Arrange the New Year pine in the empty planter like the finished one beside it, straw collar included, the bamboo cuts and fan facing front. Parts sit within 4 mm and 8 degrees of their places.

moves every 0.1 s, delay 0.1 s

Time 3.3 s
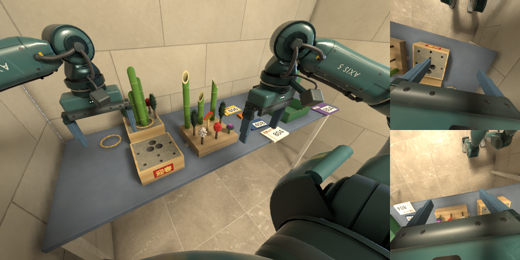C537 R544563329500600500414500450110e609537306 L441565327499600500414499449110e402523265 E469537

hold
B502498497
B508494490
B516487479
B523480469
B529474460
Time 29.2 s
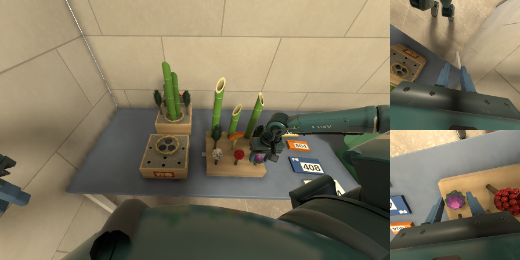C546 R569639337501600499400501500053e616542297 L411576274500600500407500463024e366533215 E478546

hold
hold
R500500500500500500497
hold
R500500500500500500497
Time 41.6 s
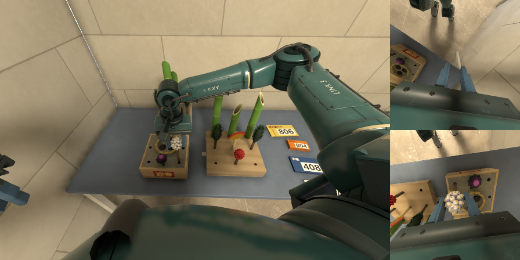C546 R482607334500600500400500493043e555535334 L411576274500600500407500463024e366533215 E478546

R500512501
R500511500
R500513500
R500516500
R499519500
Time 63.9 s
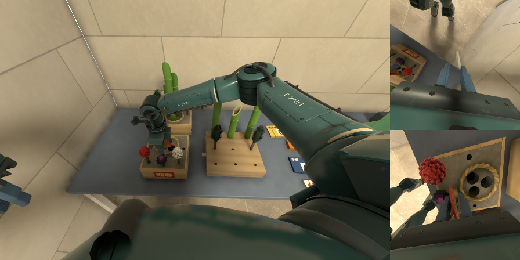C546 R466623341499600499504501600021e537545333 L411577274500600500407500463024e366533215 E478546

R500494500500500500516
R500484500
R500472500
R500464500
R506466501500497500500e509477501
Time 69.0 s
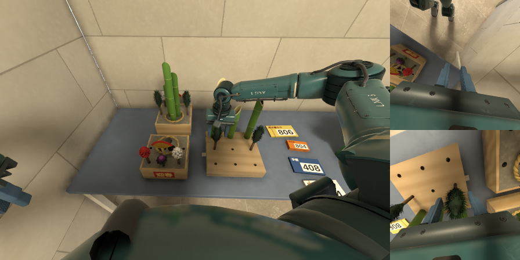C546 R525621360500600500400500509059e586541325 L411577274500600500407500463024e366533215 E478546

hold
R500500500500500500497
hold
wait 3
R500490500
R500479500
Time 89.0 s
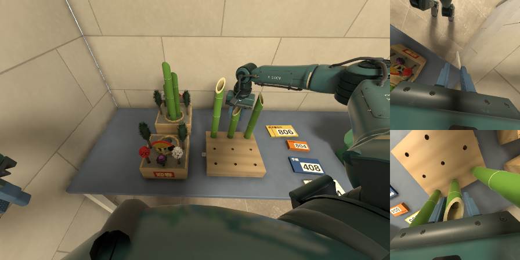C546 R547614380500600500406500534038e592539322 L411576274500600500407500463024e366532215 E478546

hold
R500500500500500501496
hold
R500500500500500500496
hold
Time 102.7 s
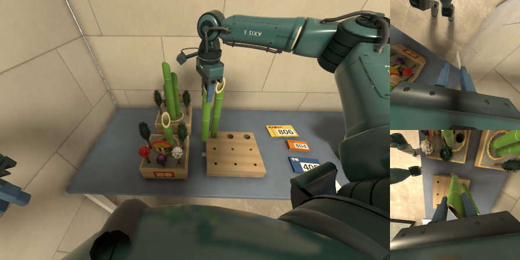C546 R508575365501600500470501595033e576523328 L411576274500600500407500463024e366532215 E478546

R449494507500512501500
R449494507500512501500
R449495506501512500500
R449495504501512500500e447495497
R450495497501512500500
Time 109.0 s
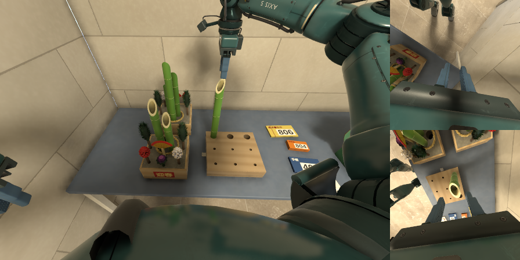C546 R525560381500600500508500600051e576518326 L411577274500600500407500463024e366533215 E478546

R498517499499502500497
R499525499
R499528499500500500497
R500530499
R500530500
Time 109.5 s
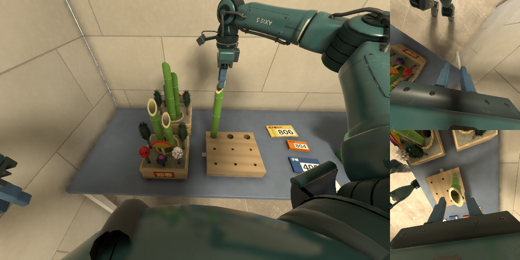C546 R525571380500600499510501599045e577522327 L411577274500600500407500463024e366533215 E478546

R500526500e503507500
R500521500500500501496
R500515500
R500512500
R499506500
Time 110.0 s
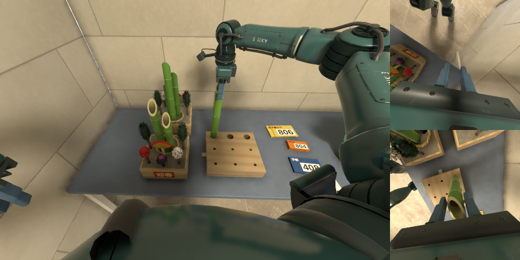C546 R525583380500600499510501599041e579526328 L411577274500600500407500463024e366533215 E478546

hold
R500500500
R500500500500500500496
hold
hold
R500500500500500500496
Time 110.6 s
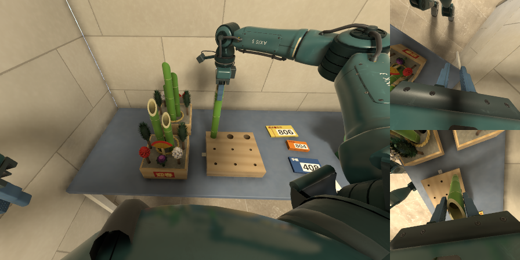C546 R525584380500600499510501599037e579527328 L411577274500600500407500463024e366533215 E478546

hold
R500500500500500500496
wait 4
R500491500
R500480500
R500471500
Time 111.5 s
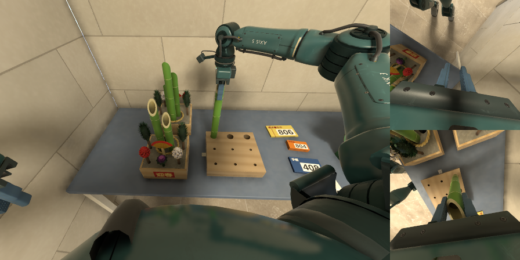C546 R525583380500600499510501599033e578527327 L411577274500600500407500463024e366533215 E478546

R497469499
R485472497501496500500
R472478493500492499500
R462482490500488499500
R456484488500485500500
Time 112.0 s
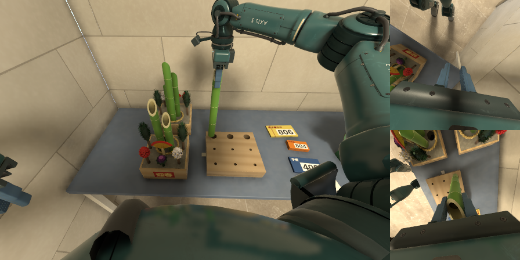C546 R519569379500600499504501600033e574521328 L411577274500600500407500463024e366533215 E478546

R455485487501483500500
R454486488501483500500e465489503
R453487489500483500500
R453489489500484500500
R453490489500484501500
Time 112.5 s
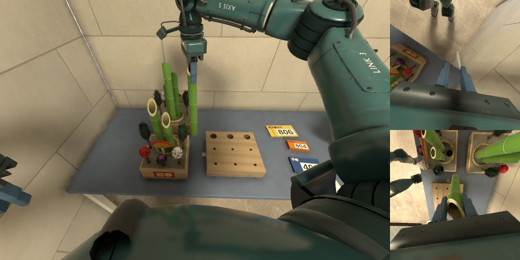C546 R495561373501600500474500597033e556516330 L411577274500600500407500463024e366533215 E478546

R455491488500484500500
R457492487501484500500
R462495486501486500500
R473498488500491500500
R483501491500496500500
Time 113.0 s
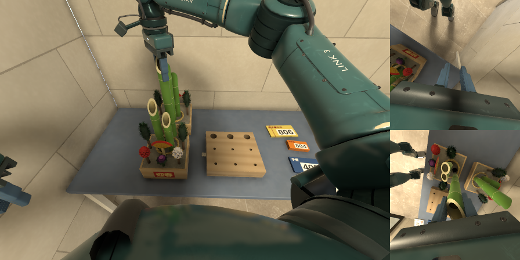C546 R471557366501600500448500585033e535515329 L411577274500600500407500463024e366533215 E478546

R492501496
hold
R500500500
hold
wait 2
R500504500
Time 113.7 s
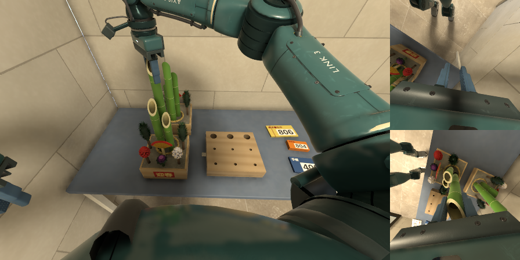C546 R466557364500600500445500583033e531515328 L411577274500600500407500463024e366533215 E478546

R501509501499499501500
R501512501
R501511501
R501510500
R500509500
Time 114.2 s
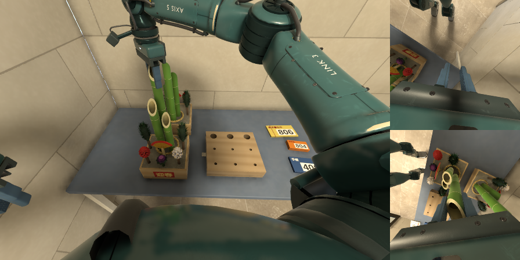C546 R467563364500600499444500583033e532517329 L411577274500600500407500463024e366533215 E478546

R500509500
R500508500
R500507500
R500507500
hold
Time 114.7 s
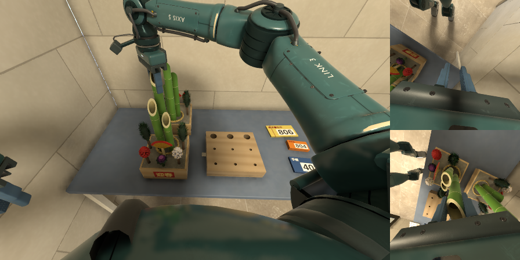C546 R467567364500600499444500583033e533520330 L411577274500600500407500463024e366533215 E478546

hold
hold
R500506499
R500512499
R500516499
R500515499
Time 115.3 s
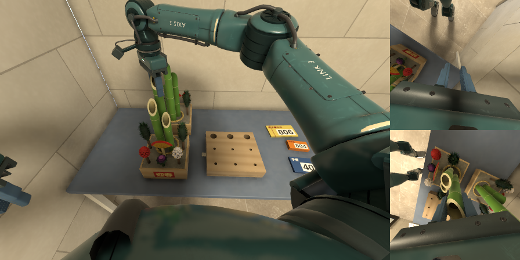C546 R467571364500600500444500583033e534521330 L411577274500600500407500463024e366533215 E478546

R500512500
R500508500
hold
hold
R500500500
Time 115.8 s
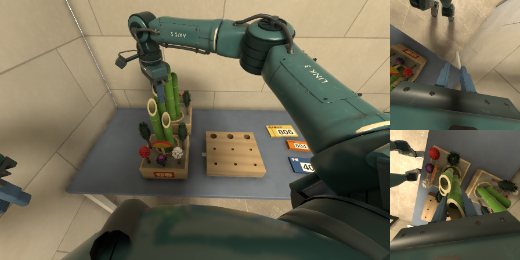C546 R466576364500600500444500583033e534524331 L411577274500600500407500463024e366533215 E478546

hold
R500500500499500500510
hold
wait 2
R500499500
R500491500
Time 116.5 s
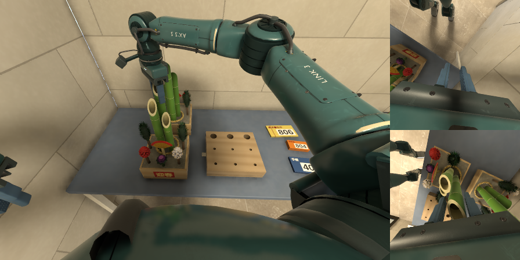C546 R466576364500600499444501583043e534524331 L411577274500600500407500463024e366533215 E478546

R500481500
R500472500
R500466500
R500463500
R502465498
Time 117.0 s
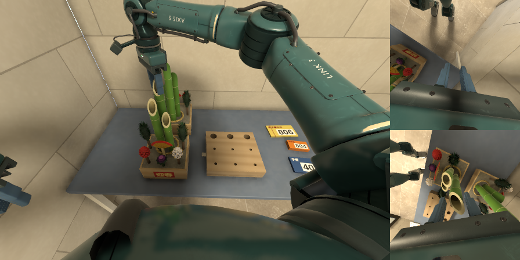C546 R466565364499600499444501583043e533519330 L411577274500600500407500463024e366533215 E478546

R510476488e514483497
R519487476500500500504
R528496467
R530501462500500500514
R530505461
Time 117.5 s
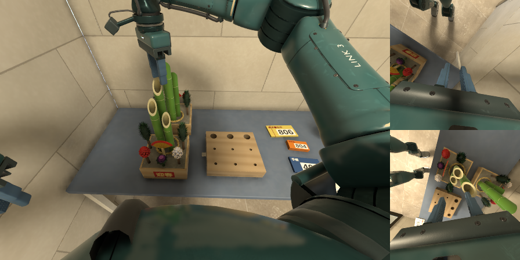C546 R474554355499600499444500583047e543512329 L411576274500600500407500463024e366533215 E478546

R530507461499500500511
R528507465
R524507469499501500503
R517506478
R511503486
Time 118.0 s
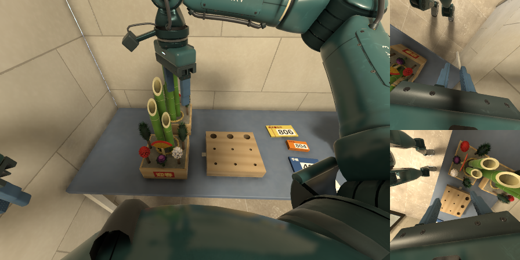C546 R488557336499600500444500583070e563512328 L411576274500600500407500463024e366533215 E478546

R505501493
hold
hold
hold
hold
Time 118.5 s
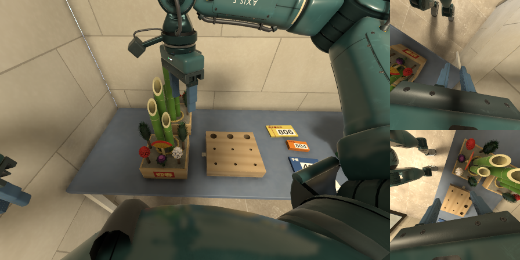C546 R491558332499600499445500583070e566513328 L411576274500600500407500463024e366533215 E478546

hold
hold
hold
hold
hold
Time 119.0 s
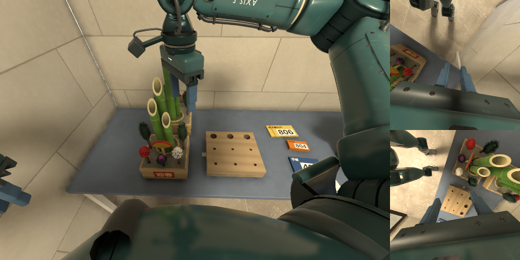C546 R491558332499600499445500583070e566513328 L411576274500600500407500463024e366533215 E478546

done
